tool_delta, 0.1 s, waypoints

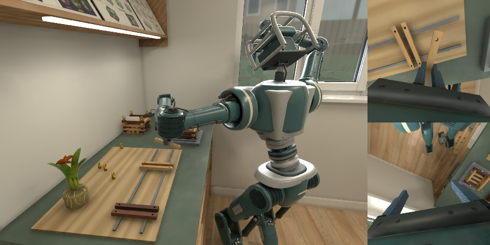R 448 93 1218, 0 100 0, -89 0 -46, 110. L -90 425 911, 0 100 0, 61 0 79, 15. Base. Camera 550, -1 34 94, 100 2 0

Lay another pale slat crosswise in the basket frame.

R500500500 L508527491500500510485 B499500500
